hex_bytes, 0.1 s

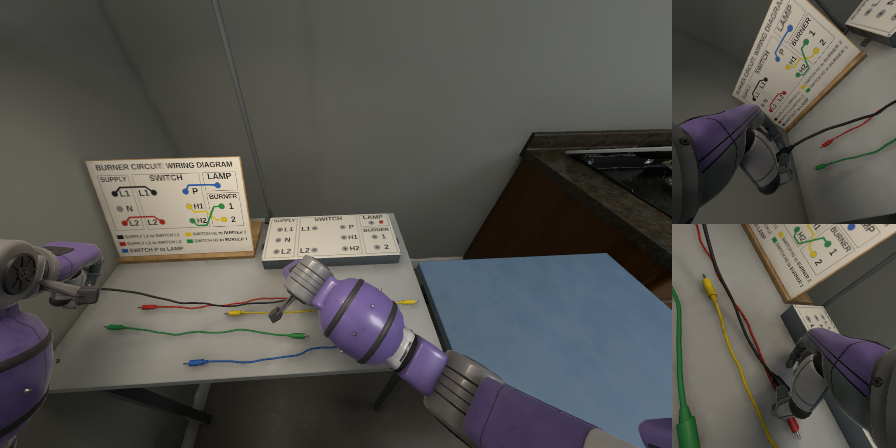R -88 559 320, 16 98 7, -56 4 83, 19, tips 17 23 106, 17 70 108, 6 43 74, -10 40 66. L -438 366 210, -41 91 -9, 23 0 -97, 1, tips 18 -34 106, 19 -56 108, 6 -45 62, -10 -43 55. Base. Head -3 44. Camera 570, 0 69 72, 100 0 0

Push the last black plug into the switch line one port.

80E7F5825814804870E1B800800800800800800800800800800800800800800800800800800FFF800800800800800800800800800800800800800800800800800
